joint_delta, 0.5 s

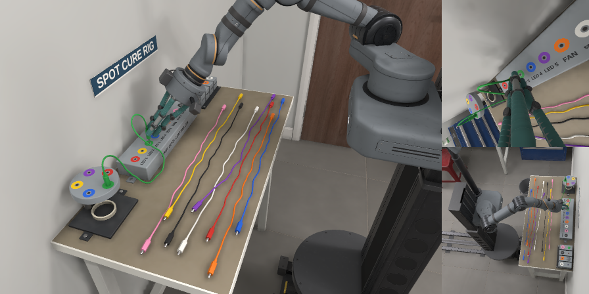R joints 64 -90 57 82 83 4 -58, 687 155 94, 55 34 -76, 12 -94 -33, 15. Torso joints 769. Base. Camera 234 837 632, 26 -75 -61, -95 -32 -1

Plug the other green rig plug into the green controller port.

R535466542456502502497491 B500500500
